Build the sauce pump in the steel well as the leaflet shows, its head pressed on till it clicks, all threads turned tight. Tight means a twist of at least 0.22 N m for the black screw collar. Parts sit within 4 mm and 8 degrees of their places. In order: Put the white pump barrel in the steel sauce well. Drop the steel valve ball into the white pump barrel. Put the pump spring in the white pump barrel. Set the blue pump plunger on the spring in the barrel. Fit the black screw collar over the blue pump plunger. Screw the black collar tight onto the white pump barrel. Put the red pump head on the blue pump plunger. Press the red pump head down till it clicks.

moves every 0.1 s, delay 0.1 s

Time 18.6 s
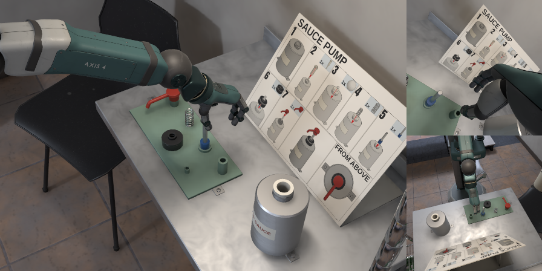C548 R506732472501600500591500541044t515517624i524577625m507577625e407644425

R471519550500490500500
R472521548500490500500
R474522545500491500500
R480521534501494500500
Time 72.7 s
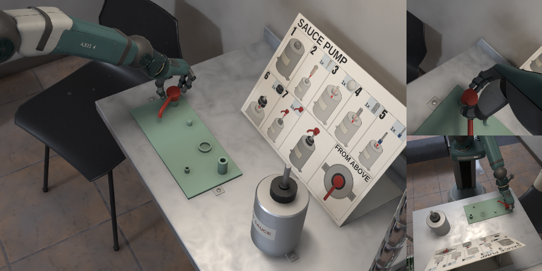C548 R480753517494600508583500556039t515518624i524572625m506573625e406652445

Rt500504500i500495500m500495500
Rt500504500i500498500m500495500
Rt500504500i500501500m500501500
Rt500504500
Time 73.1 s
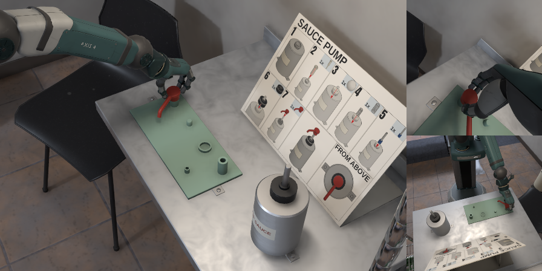C548 R480753517494600508583500556033t515522624i524570625m506570626e406652445

Rt500501500i500499500m500498499
R500498500t501513497i499490498m500489497
R500489500t503527491i498483496m499483494
R501479498t504537486i497480494m499480492
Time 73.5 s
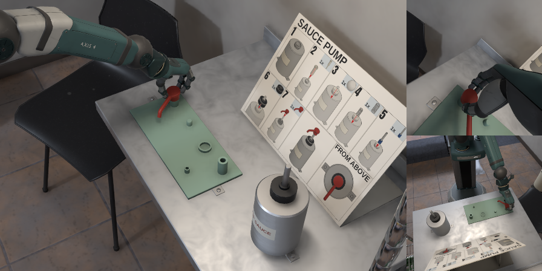C548 R480752517494600508583501556029t515524624i524568625m506569625e406652444

R505475489500502499500
R512477479500504500500t504537485i497481494m500480492
R519477468500506500500
R523474460500508500500
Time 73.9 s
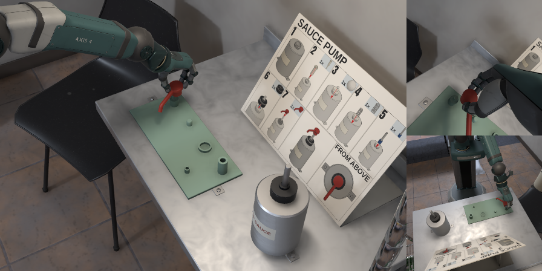C548 R484742510495600508585500552028t516525624i524568625m507568625e404647439

R525472455500509500500
R526473454500509500500
R527474454500509500500
R527474454500509500500
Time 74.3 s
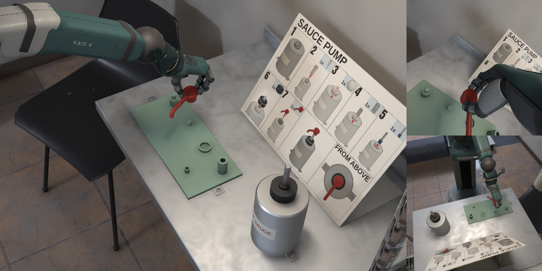C548 R496730490496600509592500539028t516525624i524568625m507568625e403643430

R527474453500509500500
R527474453500509500500
R527475453500509500500
R527475452500509500500
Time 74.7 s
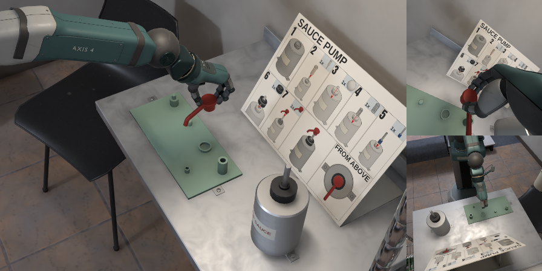C548 R507719471498600510596500527028t516525624i524568625m507568625e403641423

R527475452500509500500
R527475453500509500500
R527476453500509500500
R527476452500509500500
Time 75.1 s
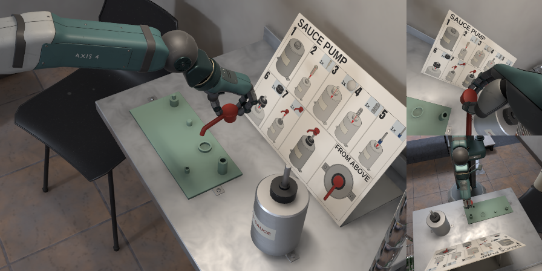C548 R516710455499600510599500515028t516525624i524568625m507568625e406641417

R527476452500509500500
R526476453500508500500
R526476453500508500500t503536485
R527476452500508500500
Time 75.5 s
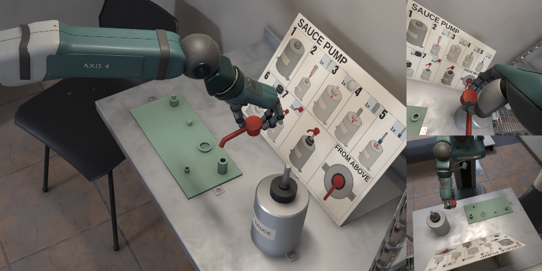C548 R527700437500600510600500503028t516525624i524568625m507568625e411644413

R527478453500508500500
R525481455500507500500
R519486464500506500500
R513492475500504499500
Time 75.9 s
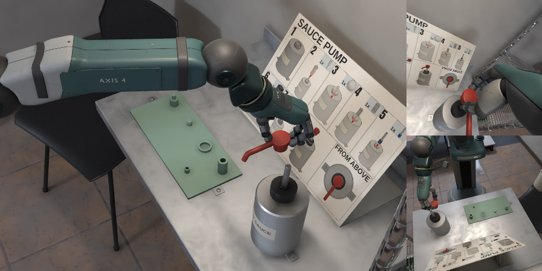C548 R537693419500600510600501493028t515525624i524568625m507568625e419650408

R507497487
hold
hold
hold
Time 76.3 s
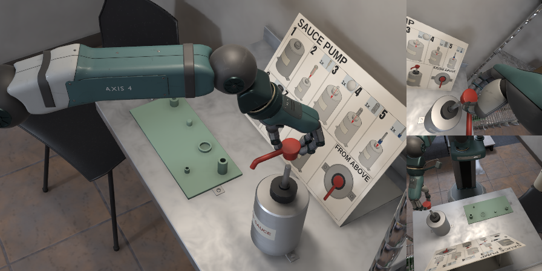C548 R538692416501600510600500491028t515525624i524568625m507568625e421652407

R502510501498497504500
R503520501496494507500
R504524502496494506500
R502519501497496504500
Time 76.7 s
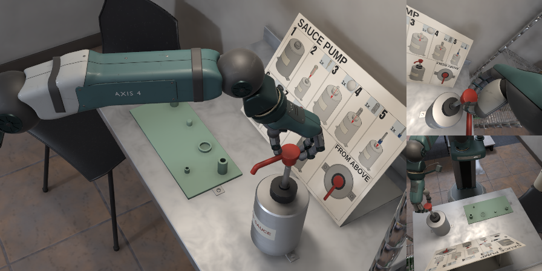C548 R539699416493600505600507497028t515525624i524568625m507568625e425657407

R500513501
R500510501
R500510501500500500500
R500511500
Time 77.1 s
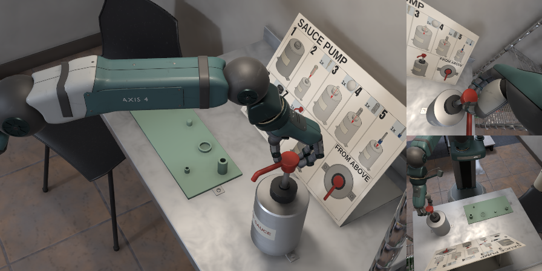C548 R539702417493600504600507498028t515525624i524568625m507568625e426657407

hold
R500506500
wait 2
R500503500t501528491i499485496m499485495
R500501500t500510498i500495499m499495499
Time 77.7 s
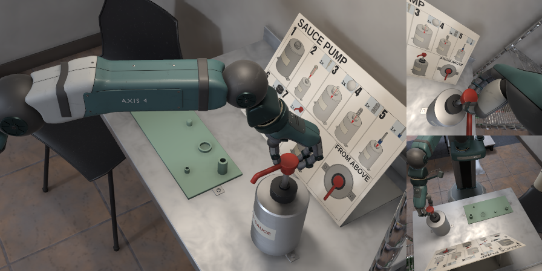C548 R539703417493600504600507498028t515525624i524568625m507568625e426657407

R500500500t500499500i500501500m500501500
R500500501t500497500i499503500m500503500
R499495501499497497500t500496500i499505500m501505500
R498489501497495495500t500494500i499507500m500506500
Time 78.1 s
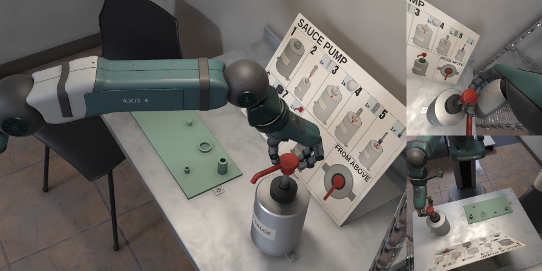C548 R539703417494600503600506500035t515521624i524572625m507572626e425657407

R498487501497495494500i500504500m500504500
R499490501498496496500t500498500i500501500m499501499
R500495501499498498500
Rt500501500
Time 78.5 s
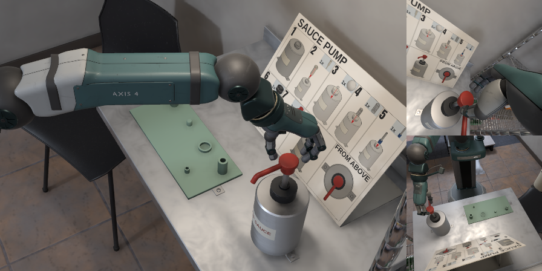C548 R539698417499600500600501505042t515518624i524575626m506575625e422653407

Rt500501500
hold
Rt500506500i500494500m500495500
Rt500512500i500488500m500489500
Rt500512500i500487500m500489500
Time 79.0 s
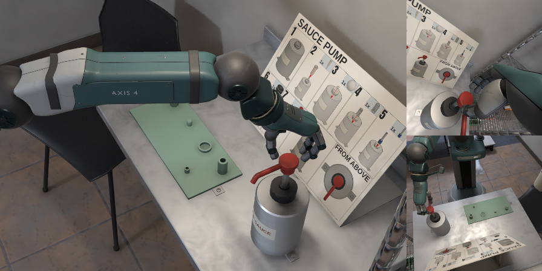C548 R539698417500600500600500505031t515523624i524570626m506570625e422653407

Rt500510500i500494500m500490500
Rt500503500i500495500m500495500
Rt500503500m500497500
Rt500502499i500496499
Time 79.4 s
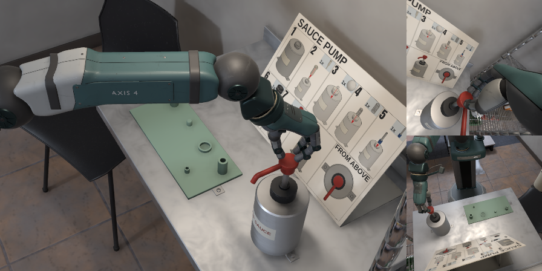C548 R539698417500600500600500505014t515532624i524561626m506561625e422653407

Rt501511497i499493498m500495498
R500501500t500503499i500498499m500499499
R499504499501501500500t500508498i500496499m500496499
R499508499501502500500t499494502i501503501m500502502
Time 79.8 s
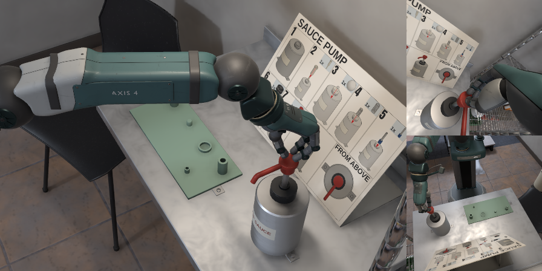C548 R539699417500600501600500504002t516539622i523556624m506557624e422653407

R500509499499499499500t500501500i500501500m500499500
R501508501497496499500t499495502i500504501m500502501
R501511501t499496501m500503501
R501515500499498501500t499495501i501505501
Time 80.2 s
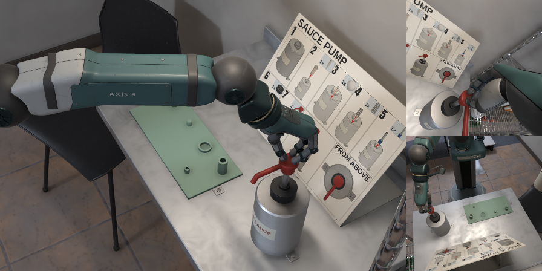C548 R539700417501600498600499507004t516538623i523557624m506557624e421652408

R500517500t499494502i501505502m501504502
R500519500t499493502i501506502
R501520500i501507503m501505503
Rt499492502
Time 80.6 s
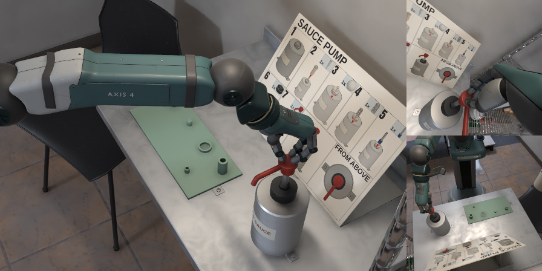C548 R538702417502600498600498508006t515537624i523557624m507558625e421652408

Rt499492502i501508503m500505502
Rt499491502
R502514499i502509502
R502507499t499490502i502510502
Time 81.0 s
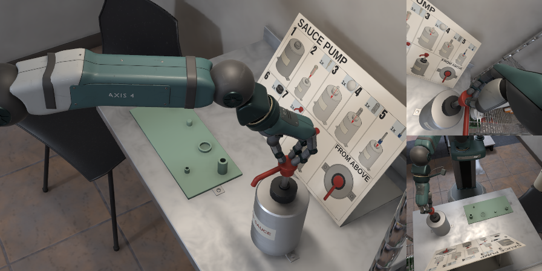C548 R538702417502600498600498508006t515536624i523557625m506559625e421652408

R502498499t499490502i502510502m501505502
R502492499i502509502
R500487499t501503500i501503501
R499490500t501506499i499496499m499497499
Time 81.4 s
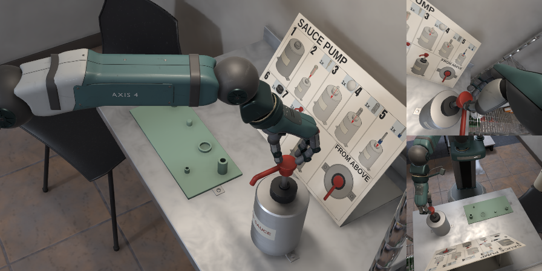C548 R539699417500600498600500508023t514528626i525567627m507564627e422653408

R500496500i499493499
Ri499494499m499496499
hold
R499498500t500495499i500505499m500505499
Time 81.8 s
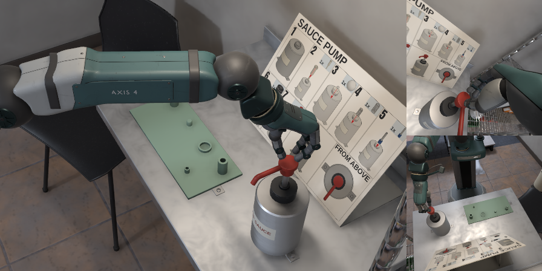C548 R539698417500600498600500508012t515533625i524560626m506560626e422653408

R497490500t500484500i500516500m500516500
R493481500t500485500
R486478499
R481480499
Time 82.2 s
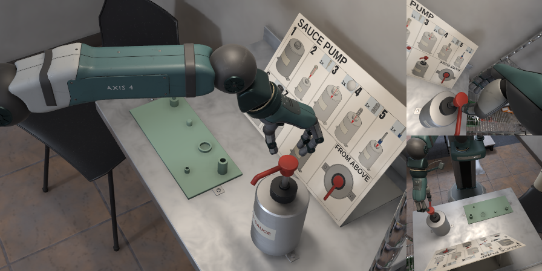C548 R536692417500600498600500508041t515519625i524575626m506575626e419650407

R482483499
R486487499
R492493499
hold
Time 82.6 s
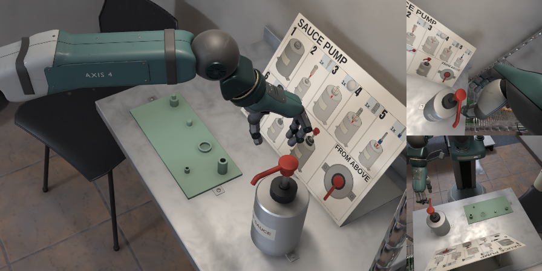C548 R530687417501600498600500508043t515518624i524576626m506576626e413645407

hold
hold
hold
hold
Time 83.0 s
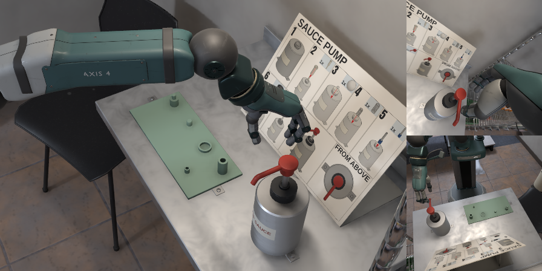C548 R530687417500600498600500508043t515518624i524576626m506576626e413645407

hold
hold
hold
hold
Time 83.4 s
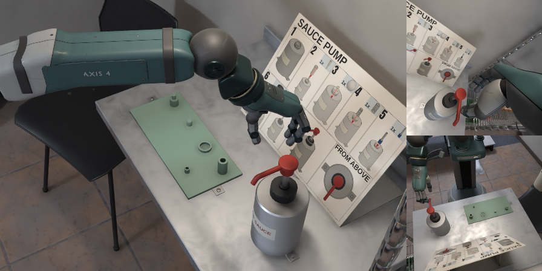C548 R530687417500600498600500508043t515518624i524576626m506576626e413645407

hold
hold
hold
hold
